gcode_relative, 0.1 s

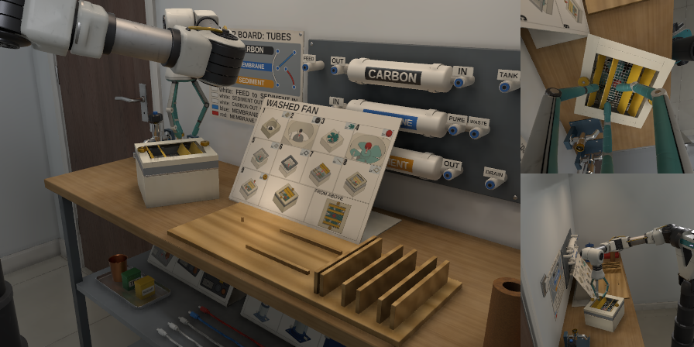R 559 -194 172, 0 -1 -100, -48 87 0, 39, tips 0 -26 200, 22 13 199, -22 13 199. Base. Camera -600 -951 513, 86 39 -32, 41 -91 -1

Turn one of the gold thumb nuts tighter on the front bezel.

G91 G1 X6.7 Y-7.5 Z-4.3 A0.3 B0.1 C3.2 S38.6
